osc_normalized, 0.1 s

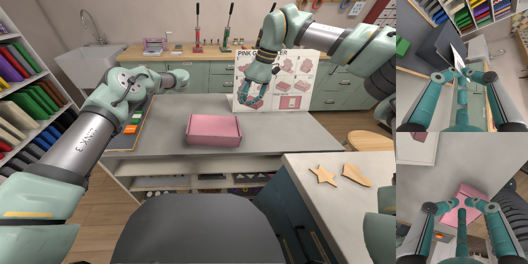R 573 -192 1010, 1 15 -99, -100 7 0, 14, tips 0 -15 147, 13 7 147, -13 7 146. L 756 270 975, 44 83 -35, 5 36 93, 0, tips 0 9 146, 5 -2 146, -6 -3 146. Base. Head 0 45. Camera 108 -1 1298, 70 0 -71, 0 -100 0

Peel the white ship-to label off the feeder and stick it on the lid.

[0.000, 0.000, 0.000, 0.000, 0.000, 0.000, 0.80, 0.000, 0.000, 0.000, 0.000, 0.000, 0.000, 0.000, 0.000, 0.000, 0.002, -0.003, 0.005, -0.007, -0.005, -0.001, 0.87, 0.000, 0.000, 0.000, 0.000, 0.000, 0.000, 0.000, 0.000, 0.000, 0.000, 0.000, 0.000, 0.000, 0.000]
